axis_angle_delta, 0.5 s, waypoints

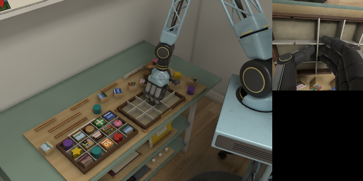R 488 -143 45, 1 10 -99, 35 93 10, 14, tips 0 -20 175, 30 18 178, 0 18 178, -30 18 178. Base. Camera 170 917 987, 30 -72 -63, -92 -40 2

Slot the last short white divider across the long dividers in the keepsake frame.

position: 3.1 -2.5 3.8; rotation: -0.01 0.00 -1.00 9.3; gripper: 1.4; thumb: 0.0 0.0 0.0; index: 0.0 0.1 0.0; middle: 0.0 0.0 -0.1; ring: 0.0 0.1 0.0
base: 0.0 0.0 0.0
